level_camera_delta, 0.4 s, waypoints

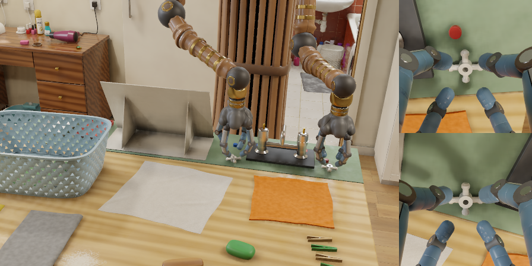R 150 849 1592, 0 100 0, 80 0 -61, 54, tips 0 -37 179, 37 0 179, 0 37 179, -37 0 179. L 505 849 1541, 0 100 0, 88 0 47, 54, tips 0 37 179, 37 0 179, 0 -37 179, -37 0 179. Base. Camera 899, 1 44 90, 100 -2 0

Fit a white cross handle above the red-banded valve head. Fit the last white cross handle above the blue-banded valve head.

R500512500500500500491t500505500i495500500m500495500r504500500 L499512500500497500490t500494500i494500500m500506500r505500500 B500500500
